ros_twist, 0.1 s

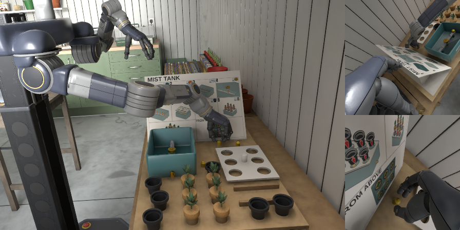R 626 19 43, 0 0 -100, 100 9 0, 25, tips 15 27 124, 24 67 125, 7 67 125, -10 40 66, -21 39 59. L 300 227 360, 0 0 -100, -92 40 0, 96, tips 15 12 123, 21 -106 124, 4 -106 125, -13 -107 122, -28 -104 102. Base. Camera 477 -1002 560, -3 93 -37, 100 1 -6

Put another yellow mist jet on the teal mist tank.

right_twist: {linear: {x: 0.002, y: 0.000, z: -0.032}, angular: {x: 0.00, y: 0.00, z: 0.00}}
right_gripper: {position: 0.015}
right_thumb: {thumb_x: 0.000, thumb_y: 0.000, thumb_z: 0.000}
right_index: {index_x: 0.000, index_y: -0.009, index_z: 0.000}
right_middle: {middle_x: 0.000, middle_y: -0.010, middle_z: 0.000}
right_ring: {ring_x: 0.000, ring_y: 0.000, ring_z: 0.000}
right_little: {little_x: 0.000, little_y: 0.000, little_z: 0.000}
left_twist: {linear: {x: 0.000, y: 0.000, z: 0.000}, angular: {x: 0.00, y: 0.00, z: 0.00}}
left_gripper: {position: 0.096}
left_thumb: {thumb_x: 0.000, thumb_y: 0.000, thumb_z: 0.000}
left_index: {index_x: 0.000, index_y: 0.000, index_z: 0.000}
left_middle: {middle_x: 0.000, middle_y: 0.000, middle_z: 0.000}
left_ring: {ring_x: 0.000, ring_y: 0.000, ring_z: 0.000}
left_little: {little_x: 0.000, little_y: 0.000, little_z: 0.000}
cmd_vel: {linear: {x: 0.000, y: 0.000}, angular: {z: 0.00}}
